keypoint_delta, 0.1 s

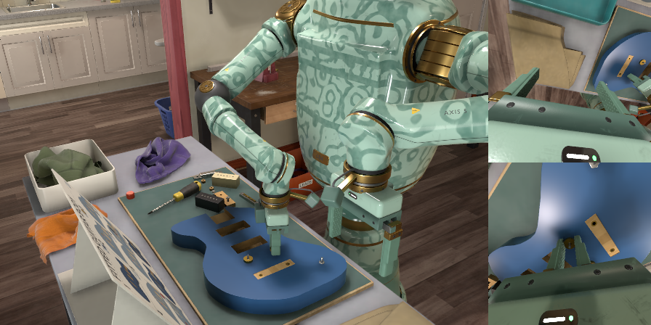R 50 667 899, 0 100 0, 7 0 -100, 19. L 172 469 623, 0 100 1, -50 -1 87, 110. Base. Camera 733, -1 44 90, 100 3 0

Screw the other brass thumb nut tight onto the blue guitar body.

R500500499512501494484501507 L500500500 B500500500
